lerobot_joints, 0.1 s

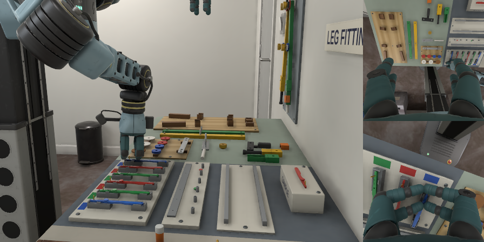R joints 49 43 -99 118 50 -76 -27, 270 -127 10, -8 -3 -100, -32 95 0, 0, tips 19 -6 108, 19 7 109, -19 8 109, -19 -8 109. L joints 114 39 -92 102 -69 99 -25, 434 125 409, 0 0 -100, 0 -100 0, 112, tips 19 66 131, 19 -66 131, -19 -66 131, -19 66 131. Torso joints 800. Base. Camera 515 -957 316, -13 97 -23, 99 13 -1
{"right_j1.pos": 49.2, "right_j2.pos": 43.2, "right_j3.pos": -98.7, "right_j4.pos": 117.6, "right_j5.pos": 49.7, "right_j6.pos": -76.5, "right_j7.pos": -26.5, "right_grip.pos": 0, "right_thumb_x.pos": 18.6, "right_thumb_y.pos": -6.1, "right_thumb_z.pos": 108.3, "right_index_x.pos": 18.6, "right_index_y.pos": 6.9, "right_index_z.pos": 108.5, "right_middle_x.pos": -18.6, "right_middle_y.pos": 8.0, "right_middle_z.pos": 108.9, "right_ring_x.pos": -18.6, "right_ring_y.pos": -7.6, "right_ring_z.pos": 108.9, "left_j1.pos": 114.2, "left_j2.pos": 38.7, "left_j3.pos": -91.7, "left_j4.pos": 102.4, "left_j5.pos": -68.5, "left_j6.pos": 99.0, "left_j7.pos": -24.9, "left_grip.pos": 100, "left_thumb_x.pos": 18.6, "left_thumb_y.pos": 66.1, "left_thumb_z.pos": 131.0, "left_index_x.pos": 18.6, "left_index_y.pos": -66.1, "left_index_z.pos": 131.0, "left_middle_x.pos": -18.6, "left_middle_y.pos": -66.1, "left_middle_z.pos": 131.0, "left_ring_x.pos": -18.6, "left_ring_y.pos": 66.1, "left_ring_z.pos": 131.0, "t1.pos": 800.0, "forward.pos": 0.0, "left.pos": 0.0, "turn_left.pos": 0.0}

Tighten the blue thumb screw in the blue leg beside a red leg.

{"right_j1.pos": 41.8, "right_j2.pos": 43.5, "right_j3.pos": -90.9, "right_j4.pos": 117.6, "right_j5.pos": 47.5, "right_j6.pos": -76.9, "right_j7.pos": 7.4, "right_grip.pos": 0, "right_thumb_x.pos": 18.6, "right_thumb_y.pos": -5.6, "right_thumb_z.pos": 107.8, "right_index_x.pos": 18.6, "right_index_y.pos": 5.2, "right_index_z.pos": 107.7, "right_middle_x.pos": -18.6, "right_middle_y.pos": 5.5, "right_middle_z.pos": 107.2, "right_ring_x.pos": -18.6, "right_ring_y.pos": -5.2, "right_ring_z.pos": 107.2, "left_j1.pos": 114.2, "left_j2.pos": 38.7, "left_j3.pos": -91.7, "left_j4.pos": 102.3, "left_j5.pos": -68.5, "left_j6.pos": 99.0, "left_j7.pos": -24.9, "left_grip.pos": 100, "left_thumb_x.pos": 18.6, "left_thumb_y.pos": 66.1, "left_thumb_z.pos": 131.0, "left_index_x.pos": 18.6, "left_index_y.pos": -66.1, "left_index_z.pos": 131.0, "left_middle_x.pos": -18.6, "left_middle_y.pos": -66.1, "left_middle_z.pos": 131.0, "left_ring_x.pos": -18.6, "left_ring_y.pos": 66.1, "left_ring_z.pos": 131.0, "t1.pos": 800.0, "forward.pos": -0.1, "left.pos": 0.0, "turn_left.pos": 0.0}
